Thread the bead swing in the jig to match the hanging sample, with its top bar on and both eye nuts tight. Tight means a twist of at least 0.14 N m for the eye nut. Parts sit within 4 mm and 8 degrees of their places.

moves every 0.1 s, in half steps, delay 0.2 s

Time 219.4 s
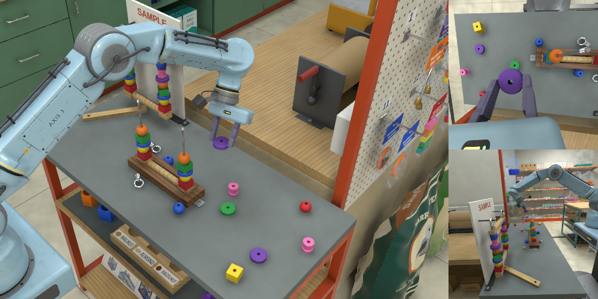C541 R494686480474587458415500553040e442616460

R449466518500522502500
R462484513500514500500
R479496507
R491500504
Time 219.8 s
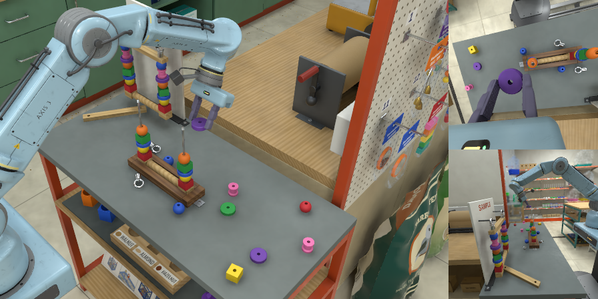C541 R483678484467587463426500567040e436609459

hold
hold
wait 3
R482502504
R463506508
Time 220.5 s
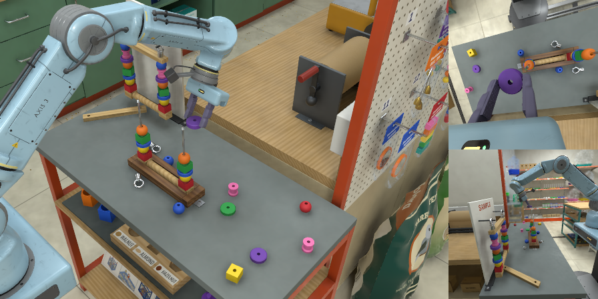C541 R482678485466587463426500567040e435609459

R461506509
R471508507
R486508503
R495510503
